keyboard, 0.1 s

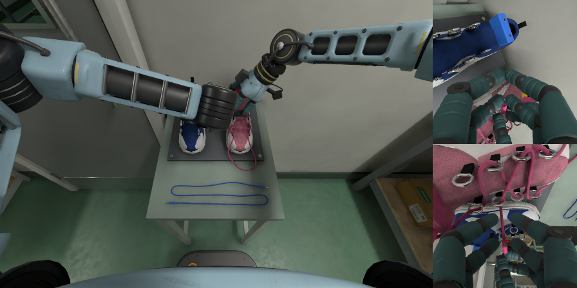R 44 399 407, -53 85 5, -3 5 -100, 14, tips 19 -15 131, 19 15 131, -19 15 131, -19 -15 131. L -16 372 406, -7 64 77, 37 -70 61, 0, tips 19 7 130, 19 -7 130, -19 -8 131, -19 8 131. Base. Head 0 55. Camera 1371, 0 83 56, 100 0 0

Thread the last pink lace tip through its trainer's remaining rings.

R> f1 w1 i1 q2 x9
